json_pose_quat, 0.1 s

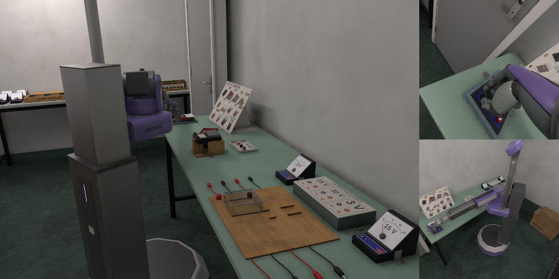R 662 569 46, 0 0 -100, 99 -13 0, 13, tips 15 33 121, 24 61 122, 6 61 123, -8 29 69, -17 30 60. Base. Camera -777 -1274 606, 67 68 -31, 71 -71 -4
{"arm": {"position": [0.662, 0.569, 0.046], "rotation": [0.002, -0.751, -0.661, 0.001], "gripper": 0.013, "thumb": [0.015, 0.033, 0.121], "index": [0.024, 0.061, 0.122], "middle": [0.006, 0.061, 0.123], "ring": [-0.008, 0.029, 0.069], "little": [-0.017, 0.030, 0.060]}, "base": [0.000, 0.000, 0.000]}

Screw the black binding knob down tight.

{"arm": {"position": [0.661, 0.569, 0.047], "rotation": [-0.002, -0.778, -0.628, 0.003], "gripper": 0.014, "thumb": [0.016, 0.033, 0.121], "index": [0.024, 0.062, 0.122], "middle": [0.005, 0.062, 0.123], "ring": [-0.008, 0.030, 0.070], "little": [-0.016, 0.029, 0.061]}}
